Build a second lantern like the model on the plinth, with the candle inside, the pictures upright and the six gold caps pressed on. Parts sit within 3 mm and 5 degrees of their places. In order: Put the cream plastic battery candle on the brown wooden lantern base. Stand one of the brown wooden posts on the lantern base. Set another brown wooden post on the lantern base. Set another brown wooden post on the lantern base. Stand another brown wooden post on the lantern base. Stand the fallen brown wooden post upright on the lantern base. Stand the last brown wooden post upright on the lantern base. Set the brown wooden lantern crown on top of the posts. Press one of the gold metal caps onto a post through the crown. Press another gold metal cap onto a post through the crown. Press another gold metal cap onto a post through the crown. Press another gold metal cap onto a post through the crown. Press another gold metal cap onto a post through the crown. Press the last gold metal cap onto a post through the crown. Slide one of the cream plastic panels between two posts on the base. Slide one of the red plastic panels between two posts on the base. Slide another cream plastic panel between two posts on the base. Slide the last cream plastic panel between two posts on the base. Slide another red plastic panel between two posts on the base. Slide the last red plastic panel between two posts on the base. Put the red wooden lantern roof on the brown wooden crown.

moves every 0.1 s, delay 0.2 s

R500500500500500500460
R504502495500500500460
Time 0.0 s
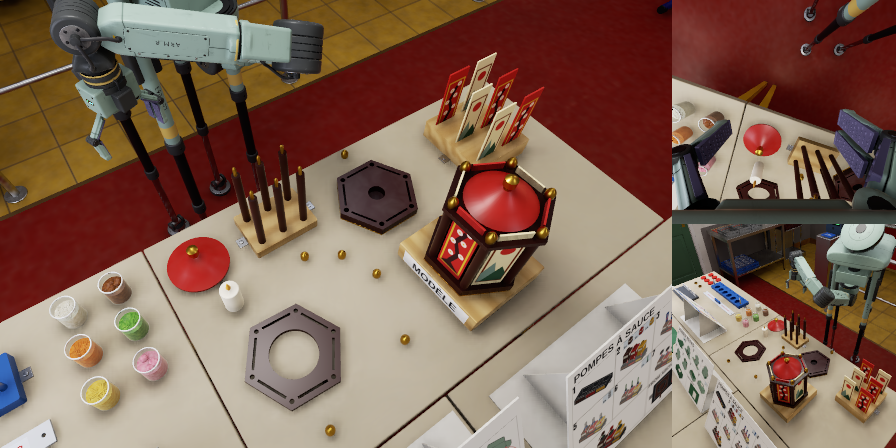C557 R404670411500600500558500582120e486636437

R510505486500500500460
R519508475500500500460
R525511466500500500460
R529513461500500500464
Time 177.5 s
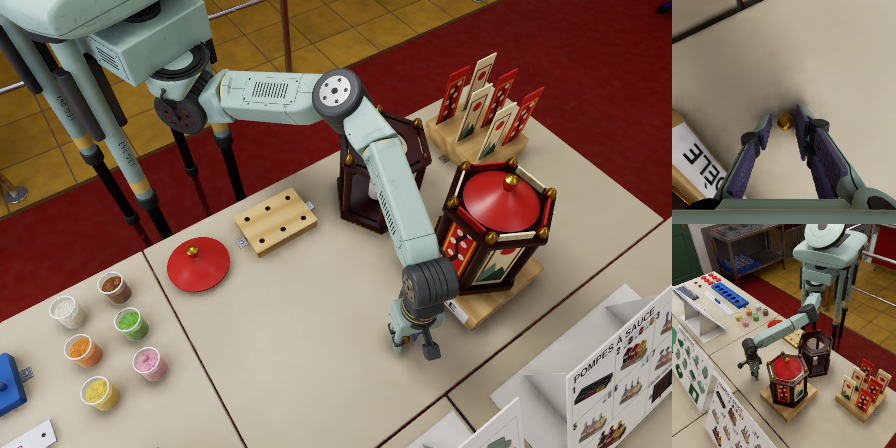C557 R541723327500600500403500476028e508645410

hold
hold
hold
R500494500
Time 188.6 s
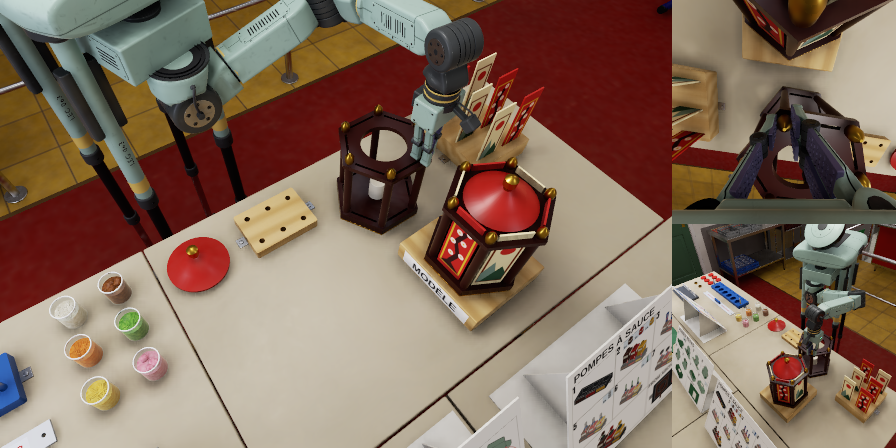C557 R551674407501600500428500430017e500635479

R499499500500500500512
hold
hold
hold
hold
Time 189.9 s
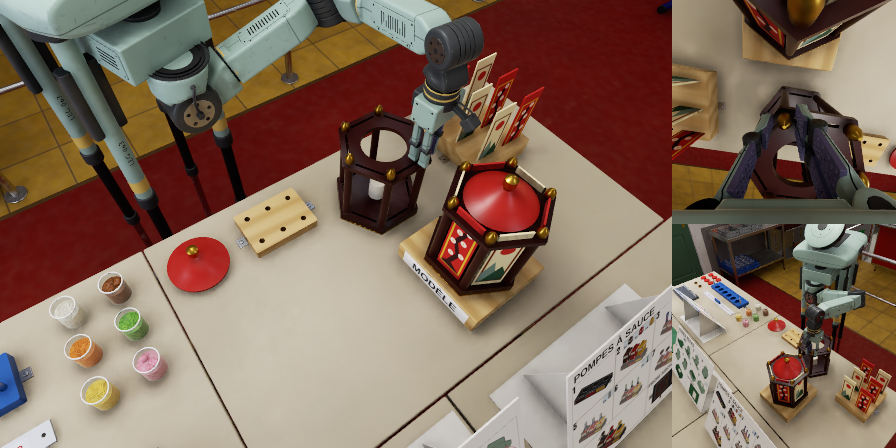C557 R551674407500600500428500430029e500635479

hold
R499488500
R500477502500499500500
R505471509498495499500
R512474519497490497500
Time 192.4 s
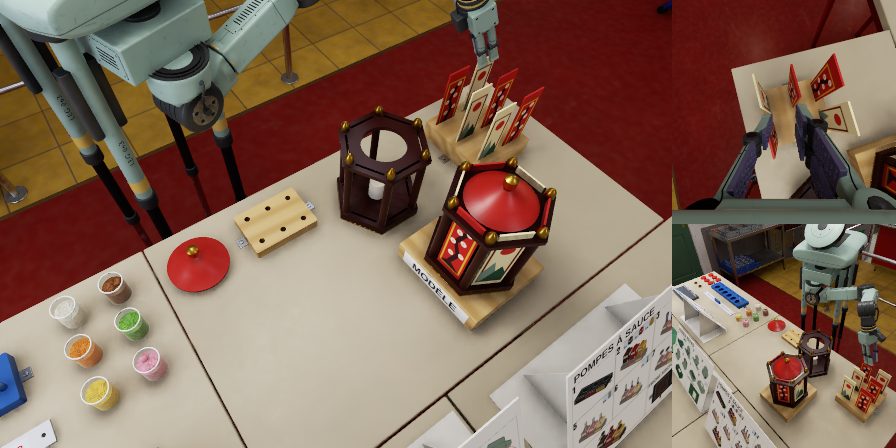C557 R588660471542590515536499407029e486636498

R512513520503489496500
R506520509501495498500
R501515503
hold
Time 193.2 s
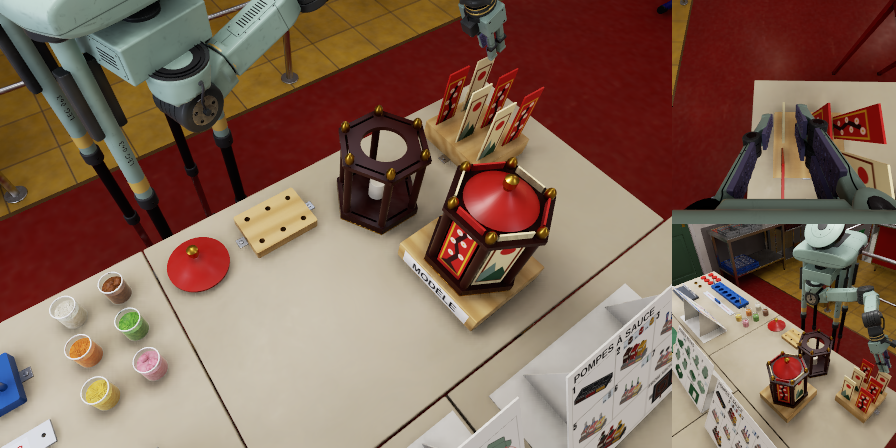C557 R595666483544585530557499418029e488638498

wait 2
R501507501
R502514502
R501519502
R500517500
R500511500
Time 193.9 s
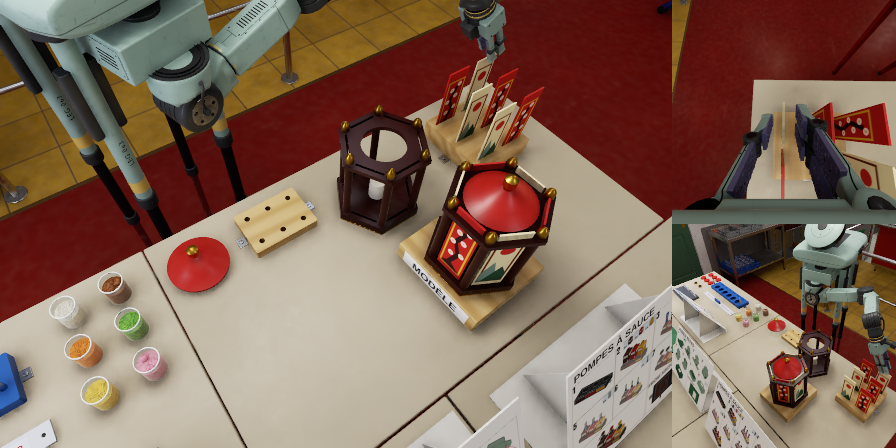C557 R596669484544585530557499418029e488640498

hold
hold
hold
hold
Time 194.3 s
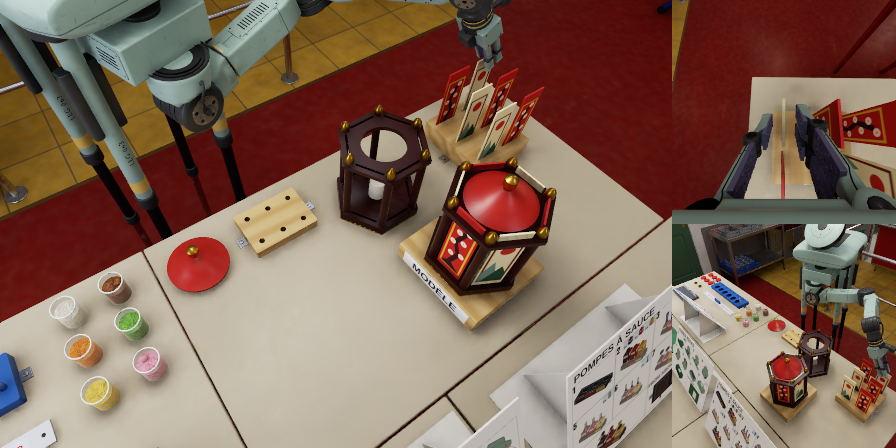C557 R596674484544585529557499418029e488642500

hold
hold
R500500500500500500471
hold
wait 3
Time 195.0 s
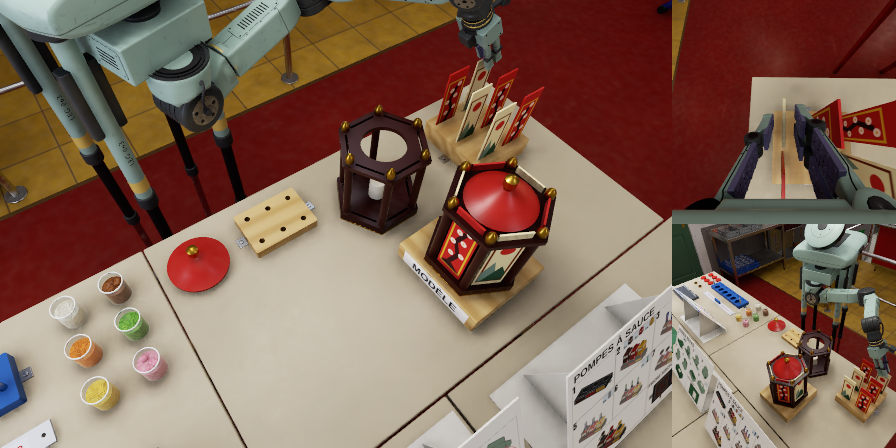C557 R596673484544585529557499418023e488642500

hold
hold
hold
hold
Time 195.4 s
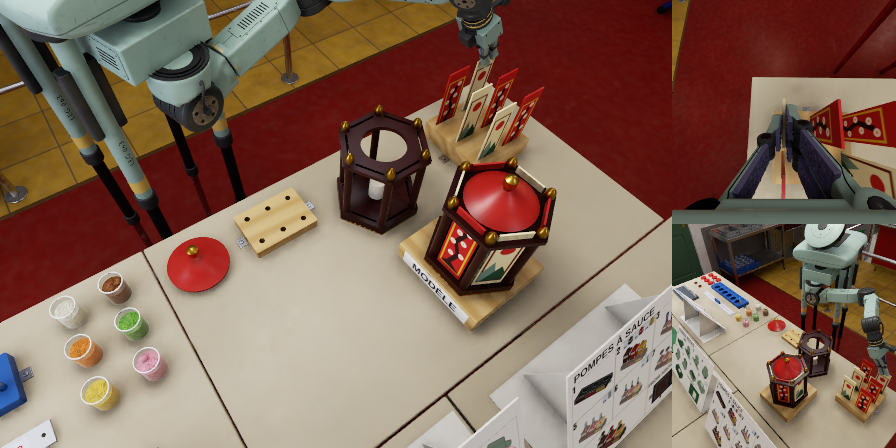C557 R596673484544585529557499418003e488642500

hold
R500489500
R500476500
R499460500
R497452501501501500500
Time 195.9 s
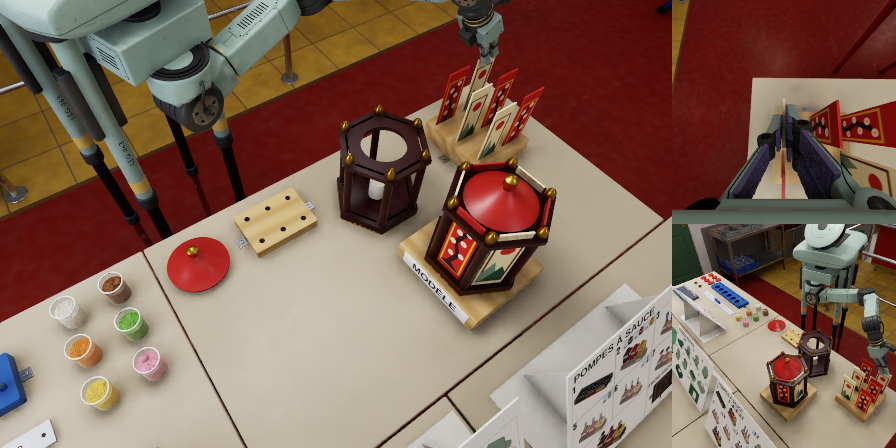C557 R596671484544585529557499418003e488641499

R488453505501503500500e494486498
R476460511500504499500e485495512
R464473518500506499500e472500527
R455483519500509500500
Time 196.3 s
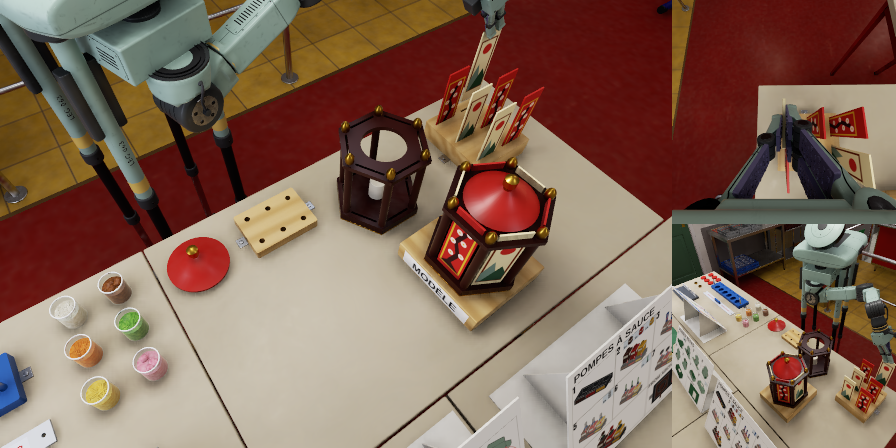C557 R593652485545585529554500416003e487634496

R453486509500513501500
R453485496500516501500
R459483480499517501500
R465481468499518501500
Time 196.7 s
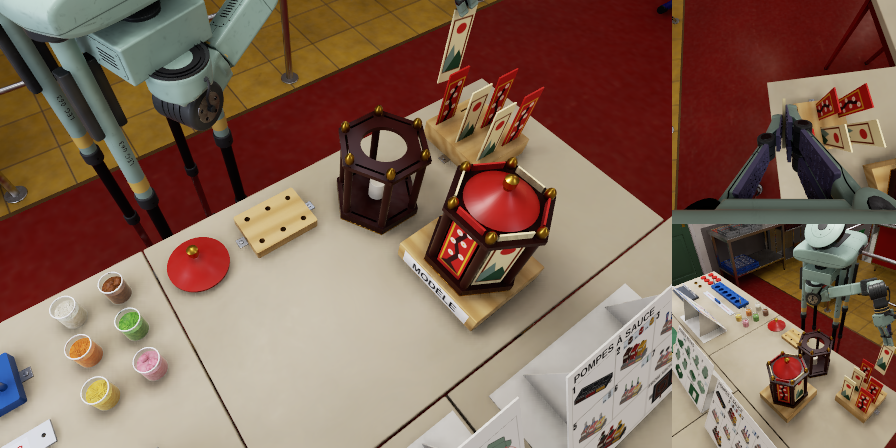C557 R575644490549584522541499409003e473634508

R471480460500519501500
R474480456500520500500
R474481454499520500500
R475481455499519501500
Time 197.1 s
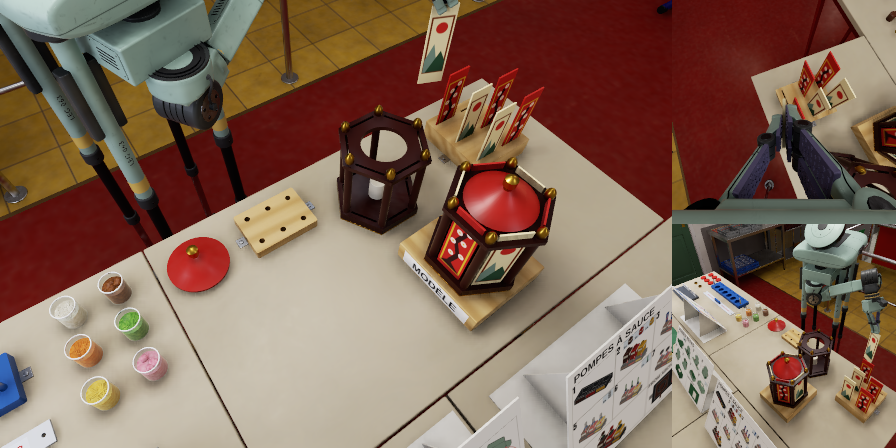C557 R561636477553584508517499401003e465634513

R475481454499519501500
R475481454500519501500e514500492
R474481454500519500500e517501491
R475481454499520500500
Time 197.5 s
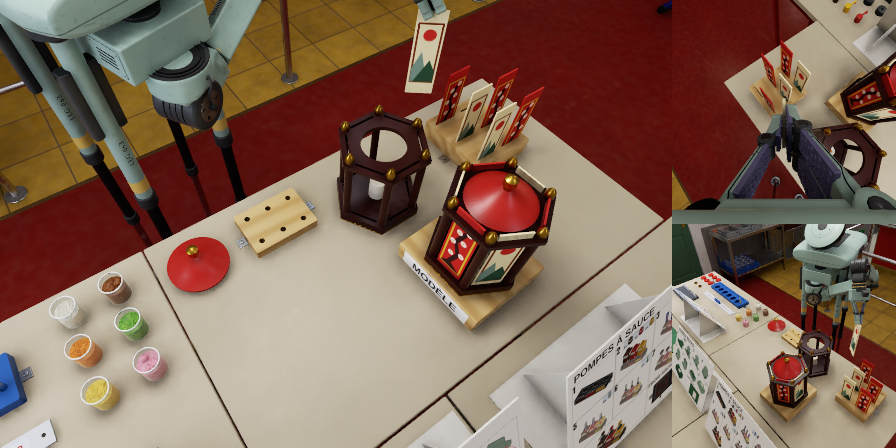C557 R550628459553585494490499400003e465632512

R476483456499519501500e518499487
R477487459499517501500e518500487
R486502473500511500500e507502496
R493515487500506500500e499506505
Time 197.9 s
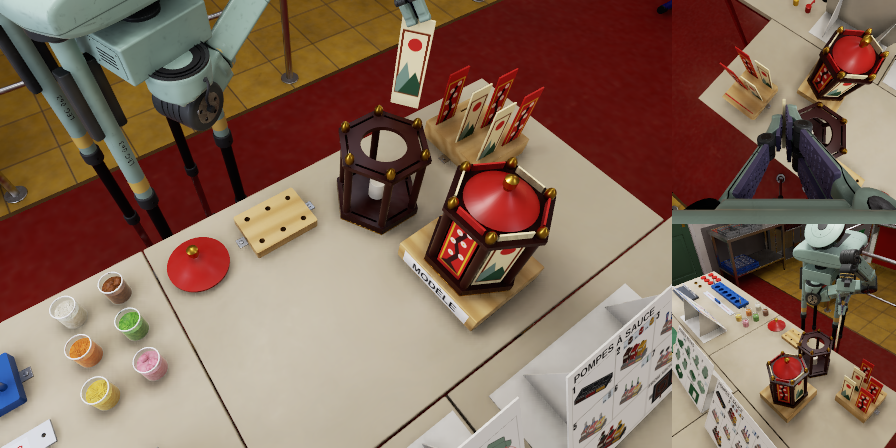C557 R540620440549585479464498407003e472631507

R498515497
hold
hold
hold
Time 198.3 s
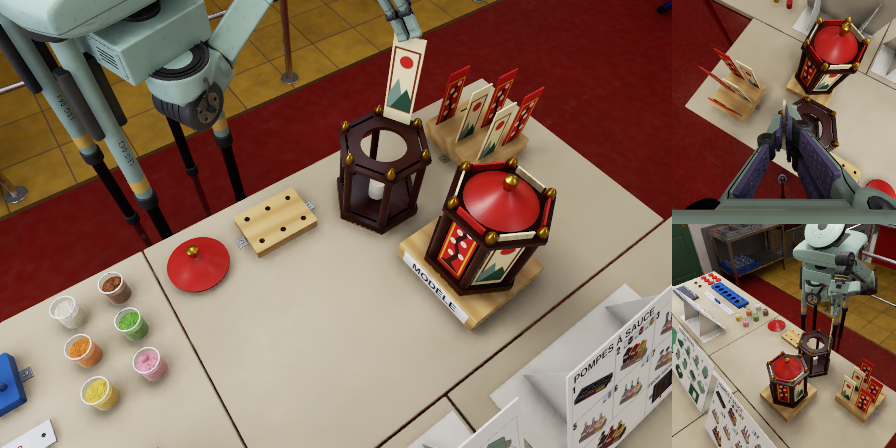C557 R537624435547585476457498410003e474633507

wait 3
R501499500500499500500
R502498500500498500500
R502499500
hold
hold
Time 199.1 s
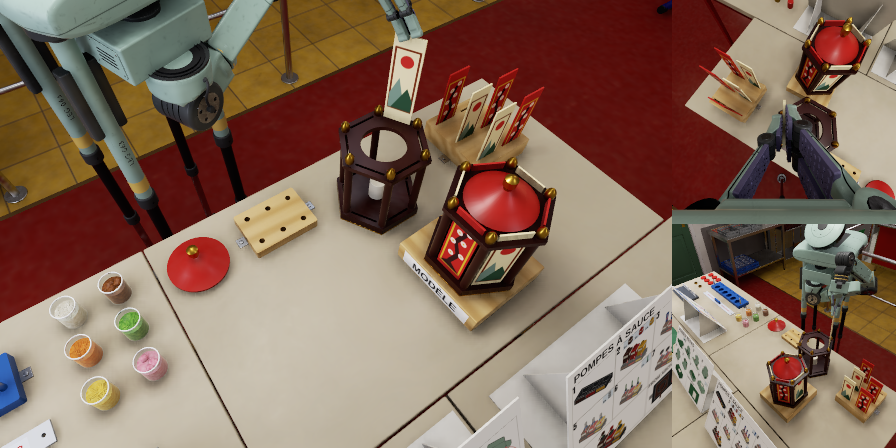C557 R538624435548585476458498409003e474632507

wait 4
R500503501
R500506501
R500505501
hold
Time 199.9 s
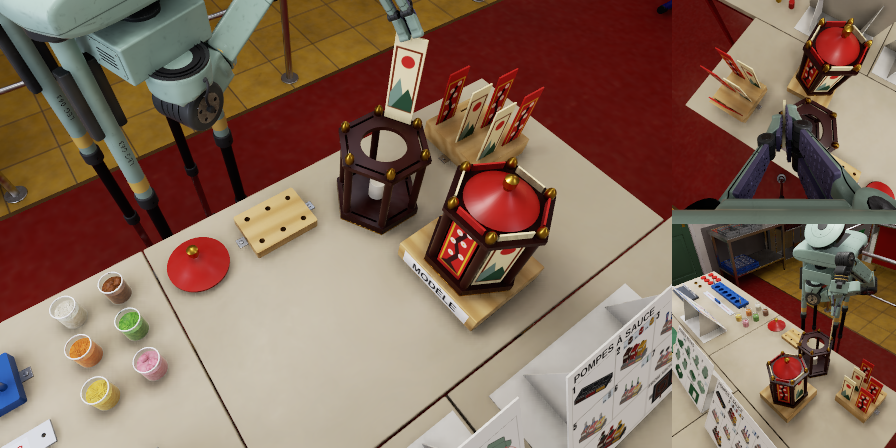C557 R538624435548585476458498409003e474633507

R500500500
hold
R500502500
R500511500
R500523500
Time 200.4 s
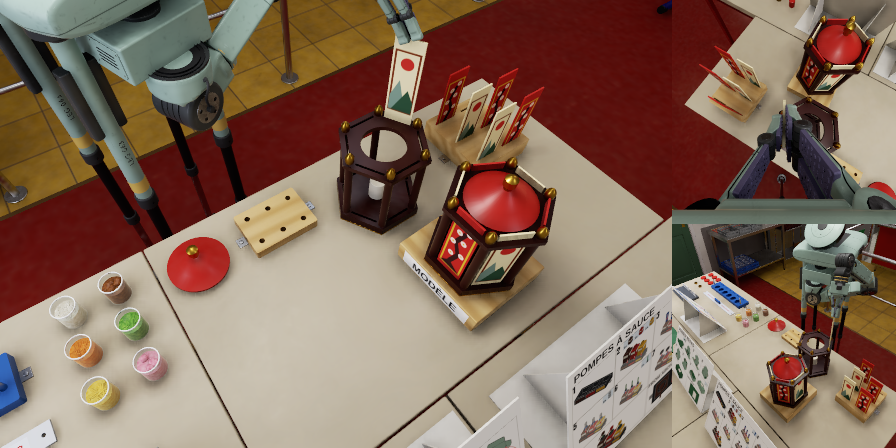C557 R538626435548585476458498409003e473634508

R500534500
R500542500
R500544500
R500545500
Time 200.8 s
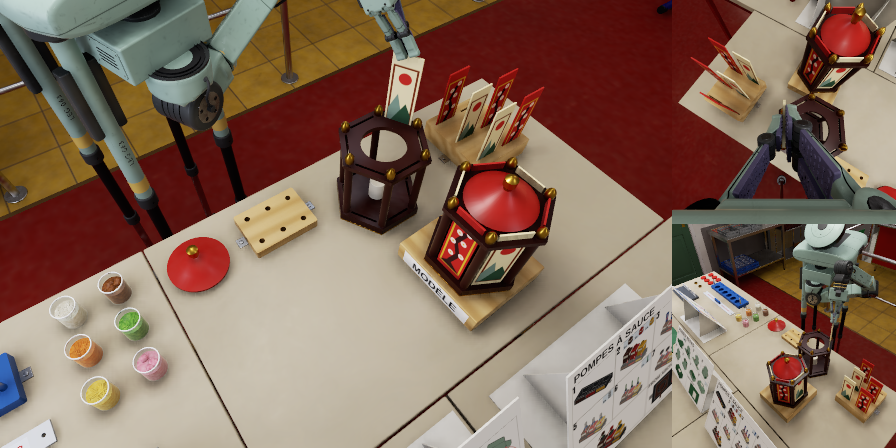C557 R538636435548584476458498409003e473639511

R500545500
R500544501
R500538500
R499530500
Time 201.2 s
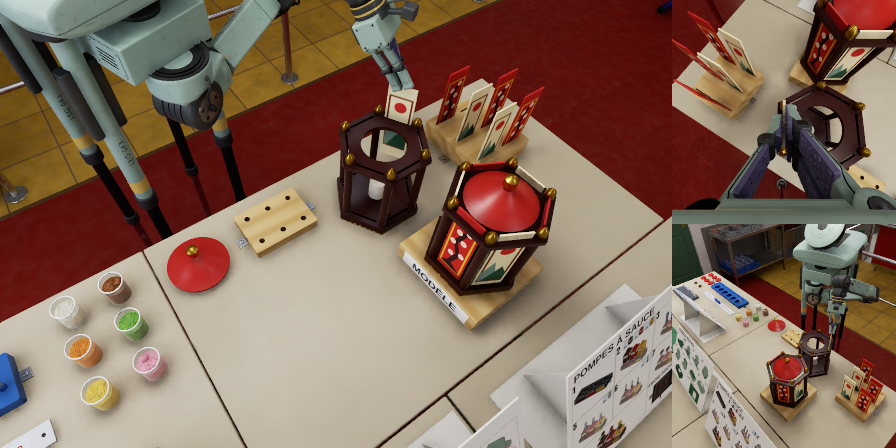C557 R538655435548584476458498409003e471650516

R499521500
R500515501
R500508500
hold
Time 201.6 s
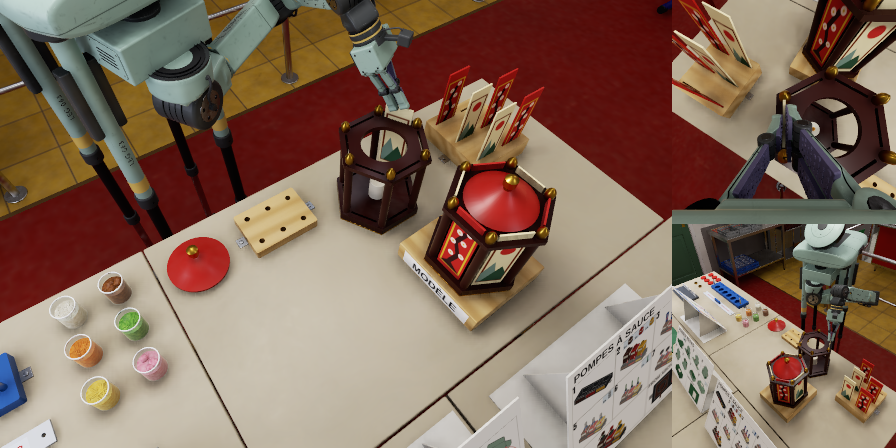C557 R538667435548585476458498409003e470658518

hold
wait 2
R500504500
R500507500
R500509501
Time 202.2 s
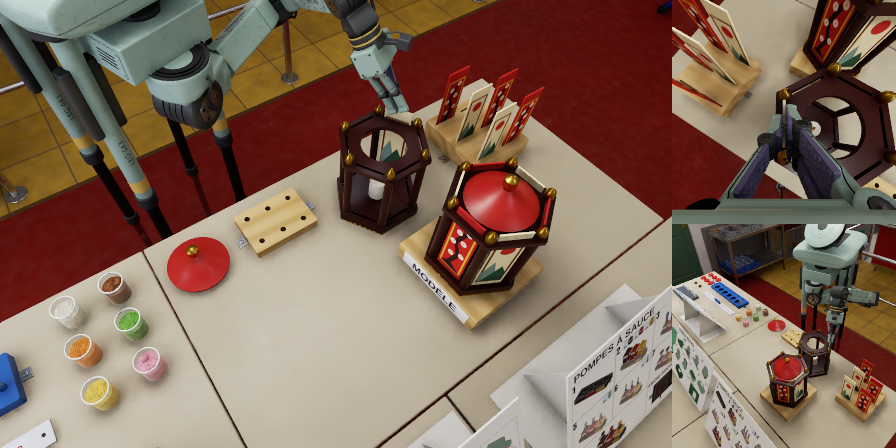C557 R538668435548585476458498409003e469660519

R500509501
R500506500
hold
hold
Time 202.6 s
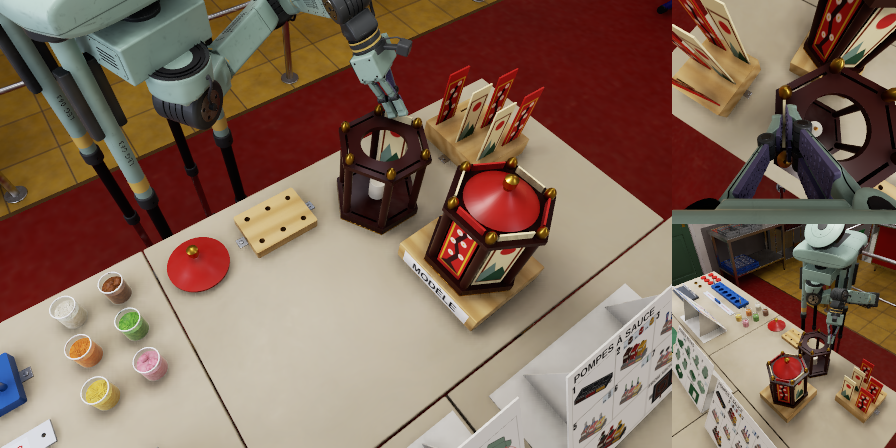C557 R538672435548585476458498409003e469662519

R500499500500500500518
R500498500
hold
R500499500
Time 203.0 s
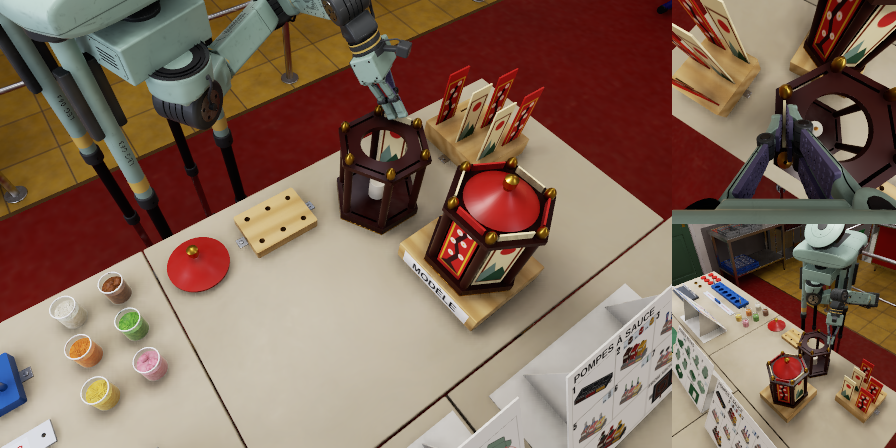C557 R538672435548585476458498409007e469662519

hold
hold
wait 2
R500488500
R502476501500499500500
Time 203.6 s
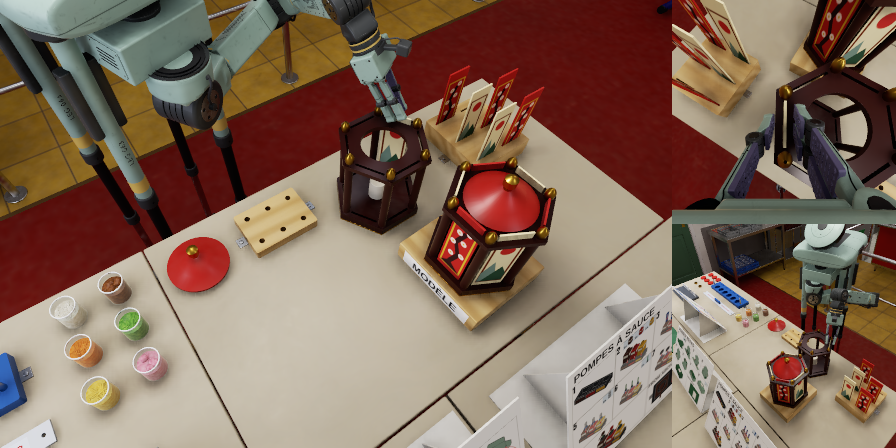C557 R538671435548585476458498409024e469662519

R513471507501494500500
R527476513501489500500
R539487518500484500500
R545496521500481499500
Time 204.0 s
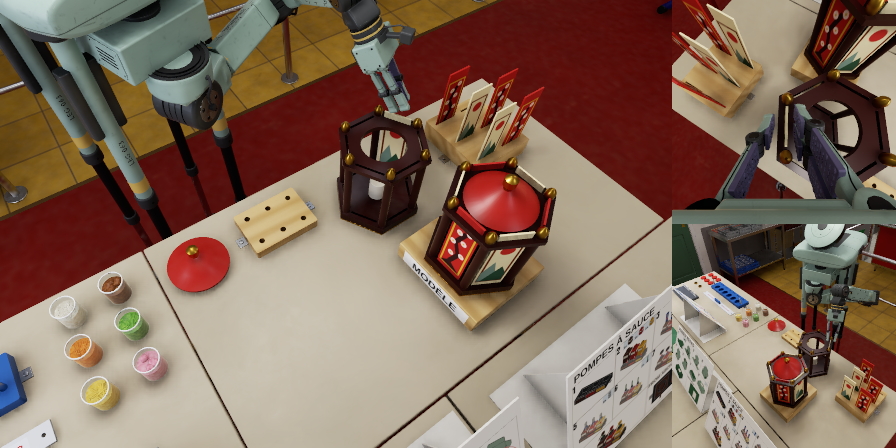C557 R540664436549585478461499408024e470656518

R546502522500480499500
R546503522501479499500
R547503523501479500500
R547502523501480499500
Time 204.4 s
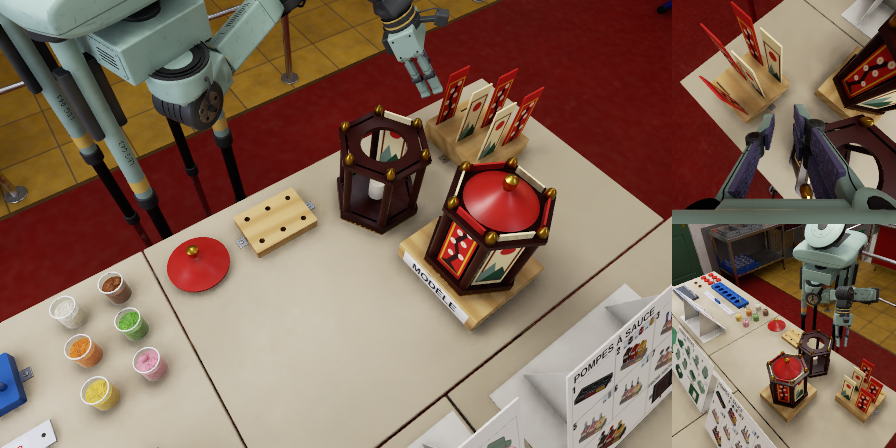C557 R557660444552585491485499401024e475649513

R547502523500480499500
R546503522501479499500
R546503522501479499500
R546503522501480499500
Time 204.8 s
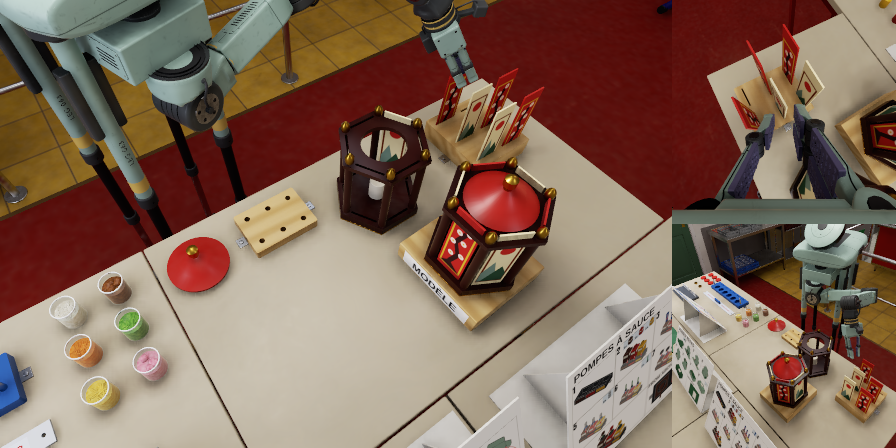C557 R576661454552585506513499401024e482644506

R546502523501480499500
R544504521501481499500
R535512517501485499500
R524521511501490499500
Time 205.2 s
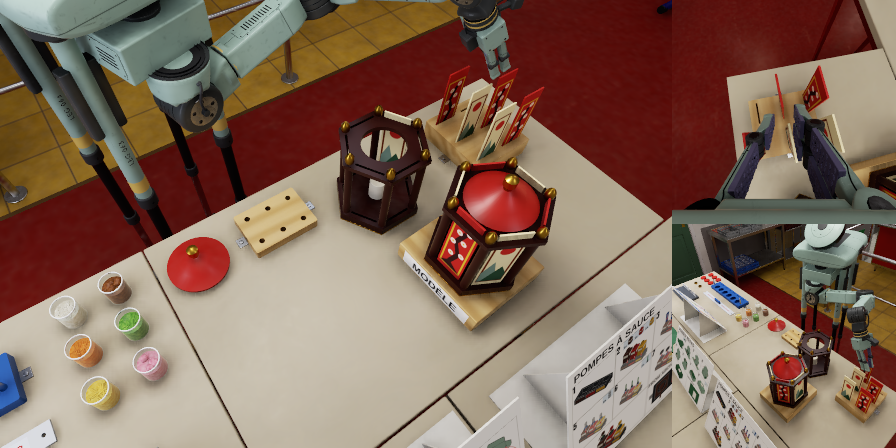C557 R595662463547585522542500409024e493641493

R513526506501494499500
R505525502
R500516500500500499500
R500506500
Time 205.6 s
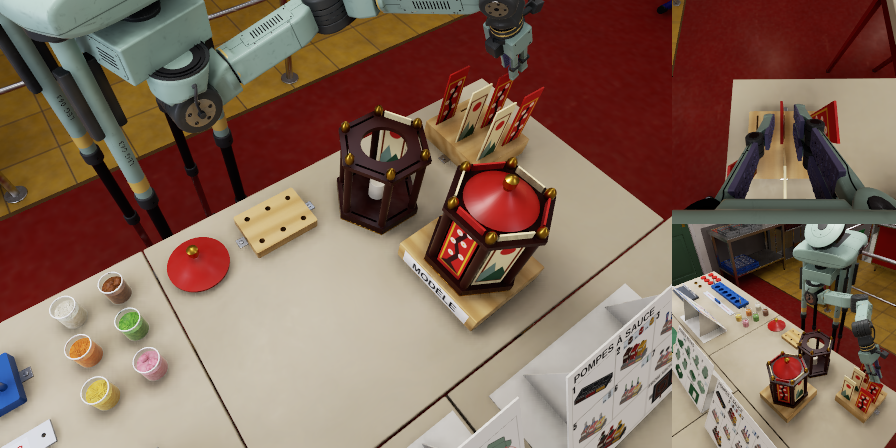C557 R606669468543585530556501417024e500643484

hold
R500500500
hold
hold
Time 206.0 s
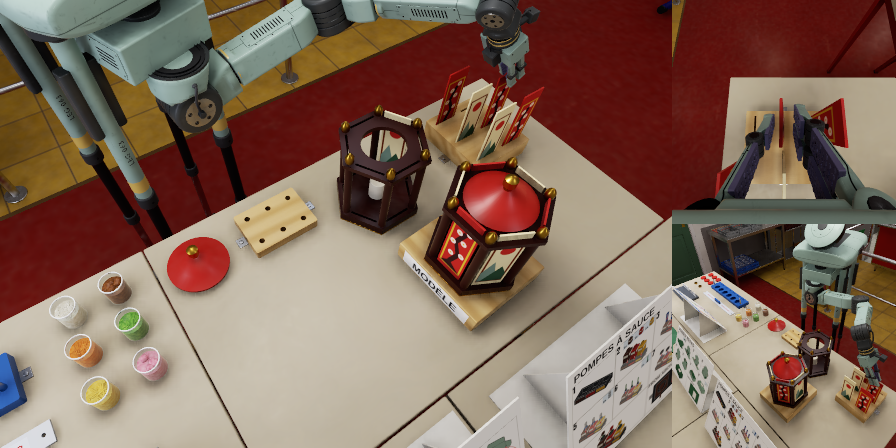C557 R606673468544585530556500417024e500645486

hold
hold
R500501500500500500476
Re501504500
R500500500
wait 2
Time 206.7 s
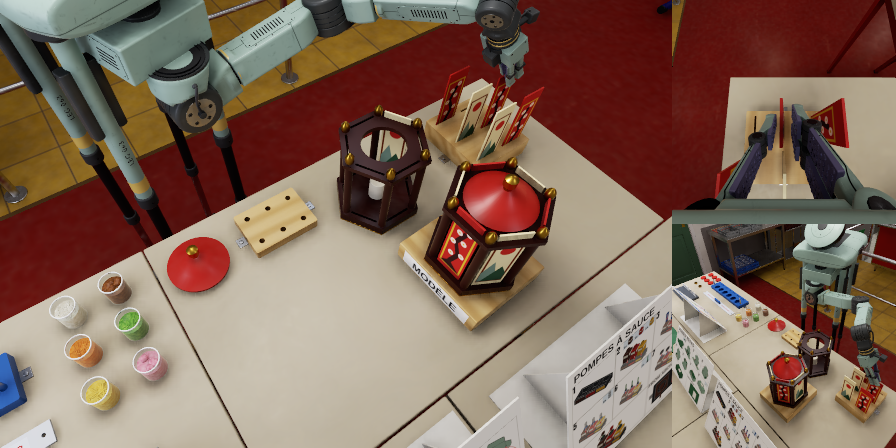C557 R606673468544585530556500417015e500646486

hold
hold
hold
hold
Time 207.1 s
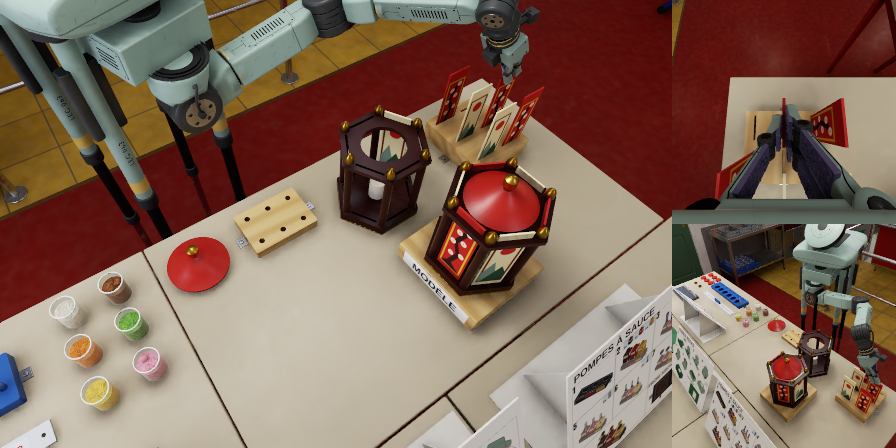C557 R606673468544585530556500417003e500646486

hold
R500488500
R500474500
R500458500
R499450499
R499445496501501500500
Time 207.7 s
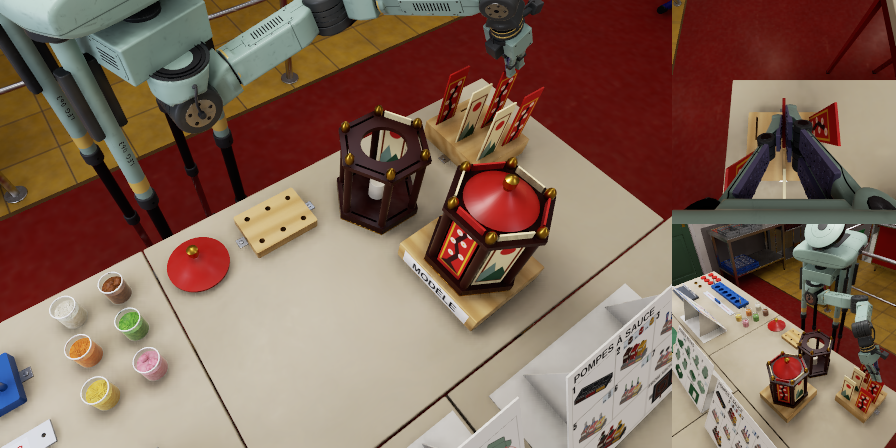C557 R606667468543585530556500417003e500644484

R498446490501502499500
R497448481501504499500
R495450473500505499500
R494455469500506500500
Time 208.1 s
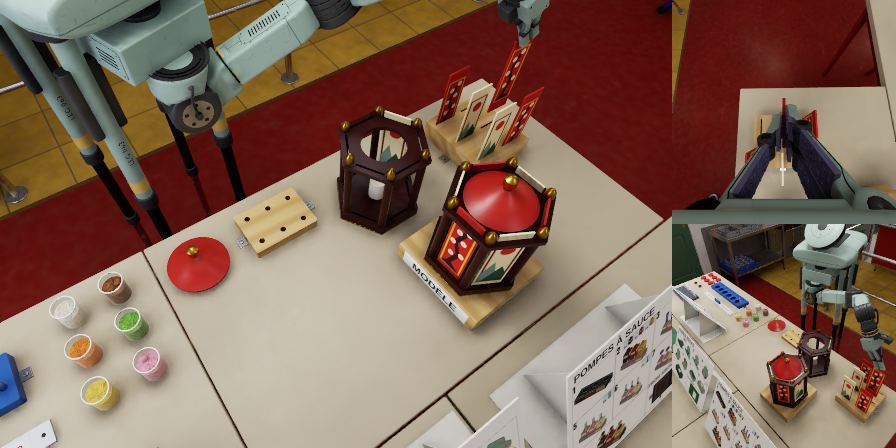C557 R606644466544585529554500416003e501633475

R492457467500507500500
R487460464500509499500
R480466462500511499500
R472475461500513500500
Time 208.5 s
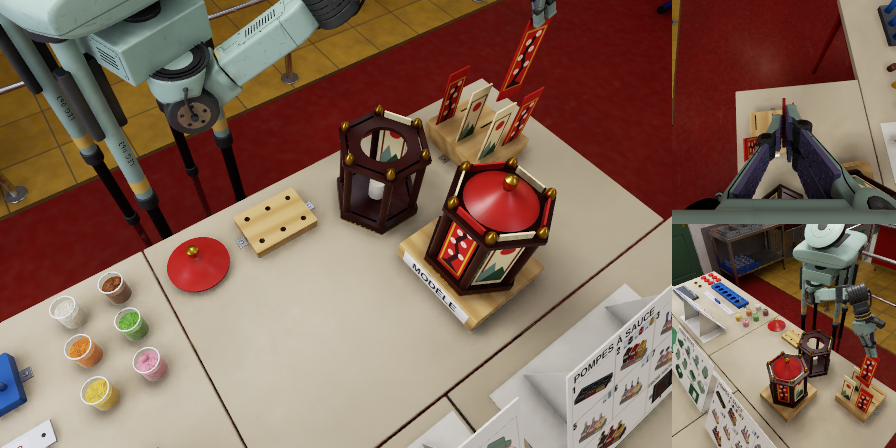C557 R603626453547585524546500411003e501623460

R464484461500514500500
R459493463500515500500
R457498466499515501500e492504530
R456501465499516502500e500512523
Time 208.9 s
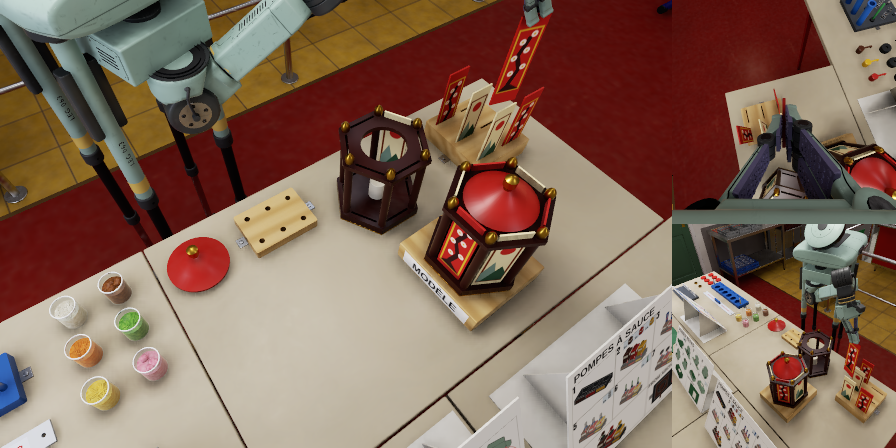C557 R590616436552584516529500404003e496618463

R456502465499516501500e502513517
R456502465500515501500e500509513
R455501466500515501500e499505509
R456500466499515501500
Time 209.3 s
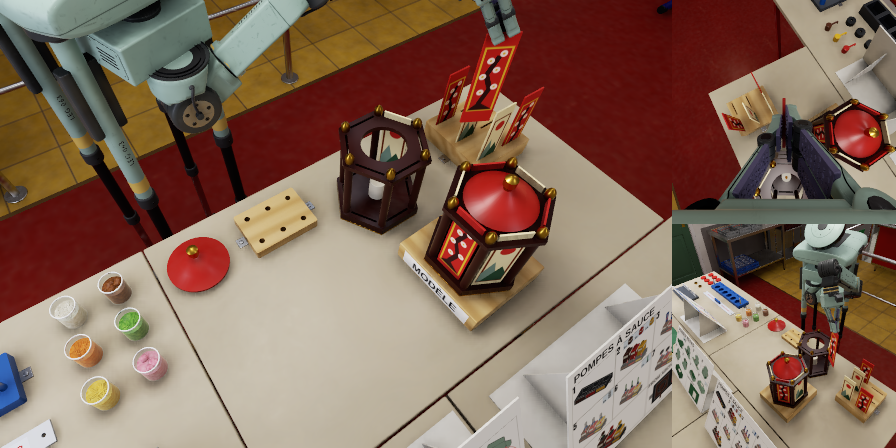C557 R572616422554584503506500400003e494621473

R456501466499515501500
R455501468499515502500
R452501471500515501500e496499505
R449501479500515501500
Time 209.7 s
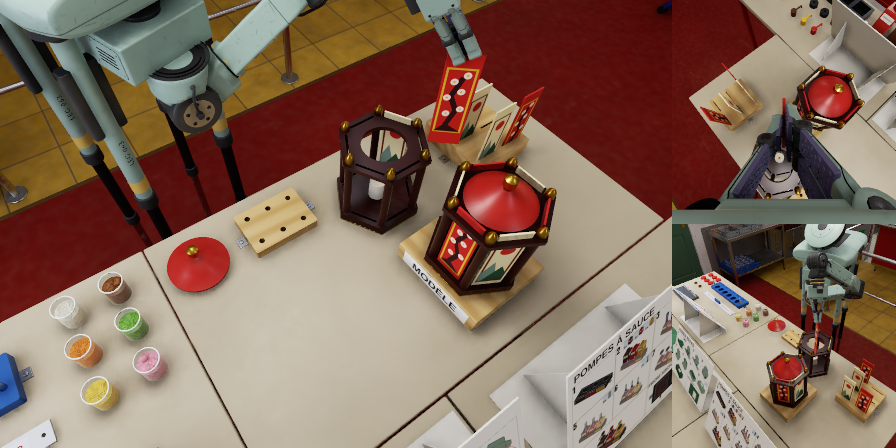C557 R554616407554584492485500401003e494623476

R446501486500514501500
R445504494499513502500
R451508500499511501500
R466515503500507501500
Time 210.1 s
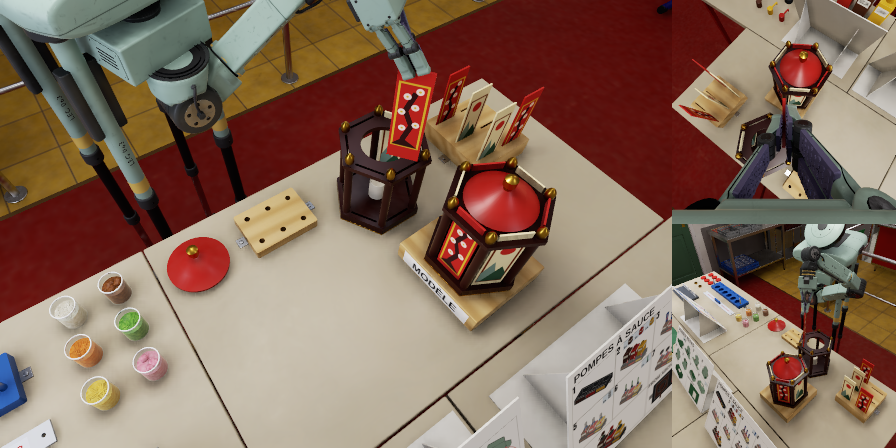C557 R532616399551584481465500406003e492623479

R484520502500503501500e497509514
R497516501e497505509
Re498502504
R500501500500500501500
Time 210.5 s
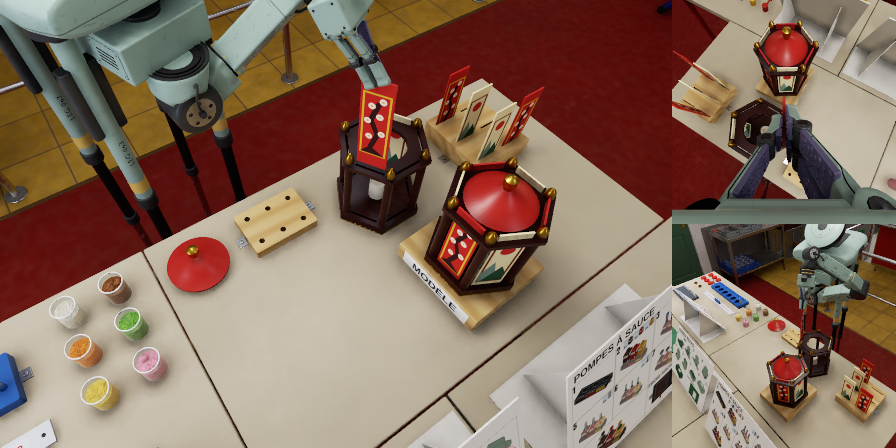C557 R520623400549584476457500410003e491626485

hold
R500500500
hold
hold
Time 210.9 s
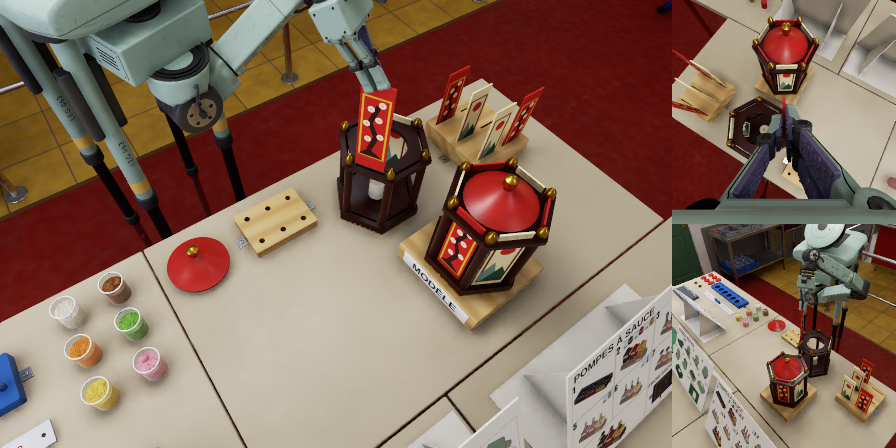C557 R520623400548585476457499410003e491627486

hold
R501503501
R501506502
R501508501
R500508500
R500505500
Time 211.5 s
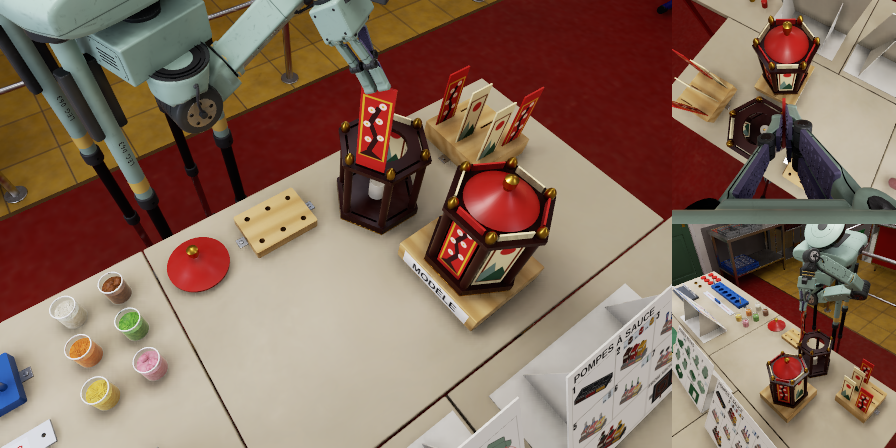C557 R521625400548585476457499410003e491628487

R500502500
hold
hold
R500511500
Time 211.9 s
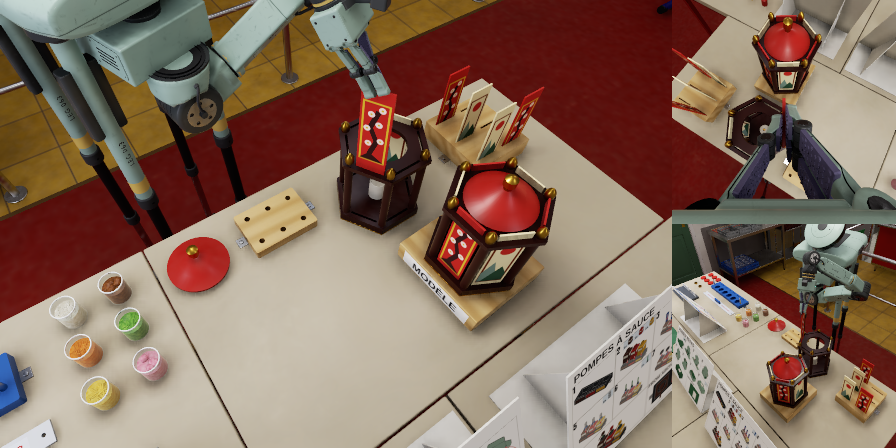C557 R521627400548585476457499410003e491629487

R500523500
R500535500
R500541500e498517516
R500545500e491512520
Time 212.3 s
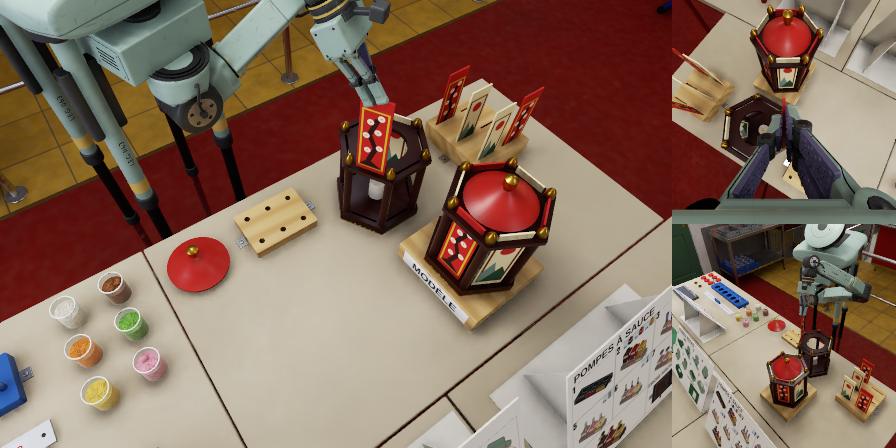C557 R521633400548584476457499410003e491631489

R500545501
R500545501
R500544500
R500538500
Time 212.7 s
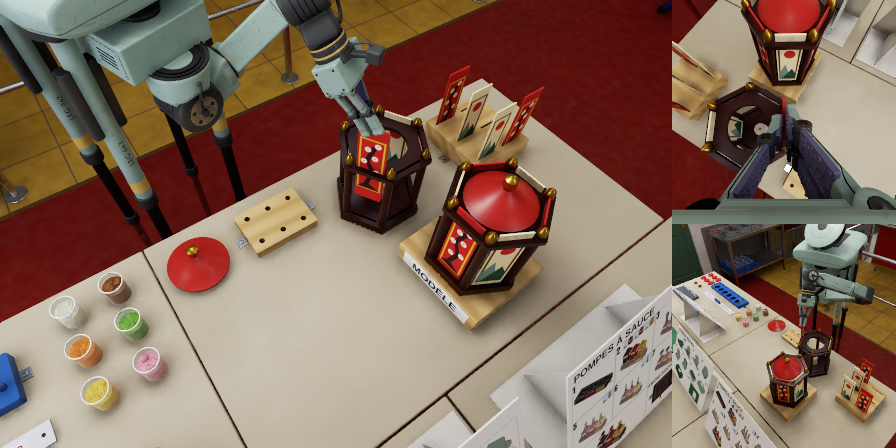C557 R521652400548584476457499410003e490638496

R499529500
R499521500
R500515500
R500508500
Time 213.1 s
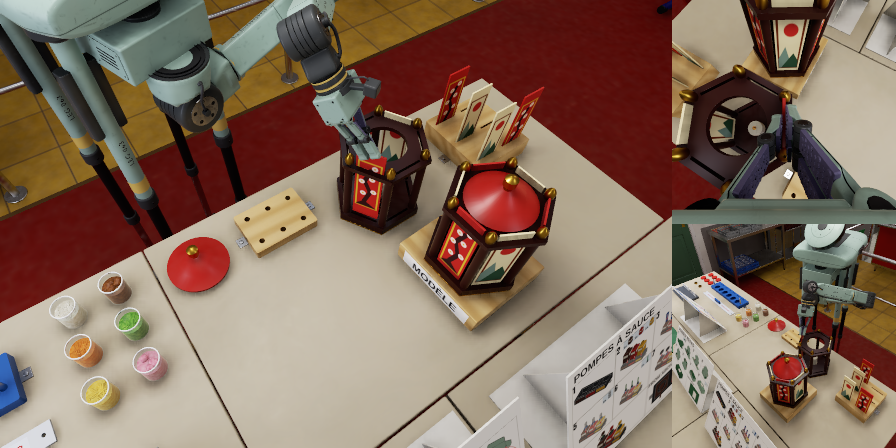C557 R521666400548584476457499410003e490646499

hold
hold
R500503500
R500506500
R500508500
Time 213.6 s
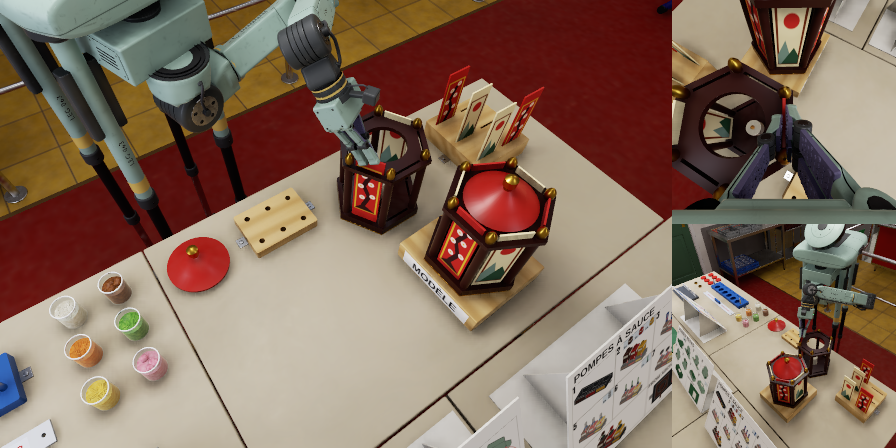C557 R521669400548585476457499410003e490648500

R500507500
hold
hold
hold
